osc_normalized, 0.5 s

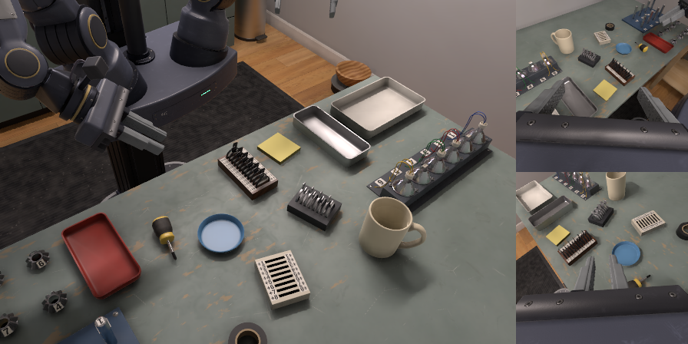R 412 -251 196, 55 58 -60, 68 -73 -9, 20. L 370 200 283, 51 -67 -54, -81 -59 -2, 110. Camera 873 -530 666, -44 54 -72, 73 68 5

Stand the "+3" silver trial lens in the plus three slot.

[0.407, 0.505, -0.196, 0.061, 0.192, -0.221, 0.63, -0.001, 0.001, 0.000, 0.000, 0.000, 0.000, -1.00]
